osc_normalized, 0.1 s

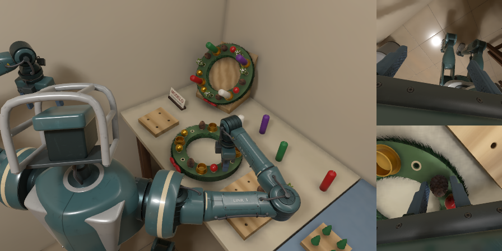R 365 -364 856, -1 -1 -100, -98 -18 1, 38. L 302 286 1084, 0 0 -100, 0 -100 0, 110. Base. Camera -351 -334 1716, 72 12 -68, 19 -98 2

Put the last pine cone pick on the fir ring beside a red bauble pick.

[-0.001, -0.001, 0.061, 0.000, 0.000, 0.000, 0.30, 0.000, 0.000, 0.000, 0.000, 0.000, 0.000, -1.00, 0.000, 0.000, 0.000]
